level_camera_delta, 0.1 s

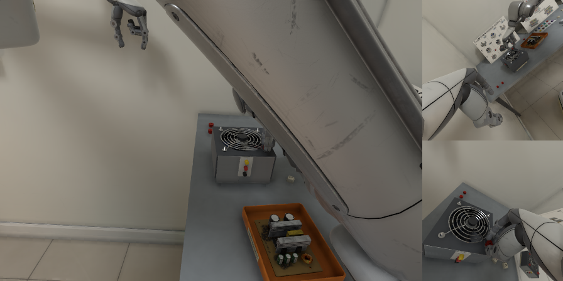R 163 328 563, 0 100 4, 27 -3 96, 9, tips 16 36 134, 26 63 135, 6 60 134, -11 45 61. L -225 165 830, 0 100 0, -100 0 9, 31, tips 13 -18 134, 16 -84 136, 7 -47 80, -11 -43 71. Base. Camera 438, 3 50 86, 100 -7 0

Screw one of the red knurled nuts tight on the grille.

R500500501500559498491t500510498i499495498m500497499r500501500 L499500501500500500499t500500500i500500500m500500500r500500500 B500500500
